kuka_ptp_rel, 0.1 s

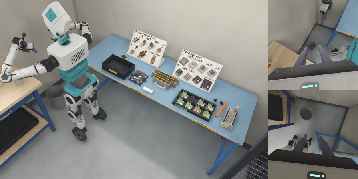R joints 78 43 -71 106 -96 103 59, 447 -195 131, 0 0 -100, 3 -100 0, 56. L joints 80 63 -38 132 -74 91 17, 366 158 321, 33 -47 -82, -82 -57 0, 48. Torso joints 405. Base. Camera -1224 916 1505, 35 -57 -74, -83 -56 4

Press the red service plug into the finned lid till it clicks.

R: PTP_REL {A1 -0.77, A2 3.45, A3 0.62, A4 2.95, A5 -0.46, A6 -0.71, A7 3.57}
L: PTP_REL {A1 0.15, A2 -0.10, A3 0.00, A4 0.11, A5 0.02, A6 0.07, A7 0.22}
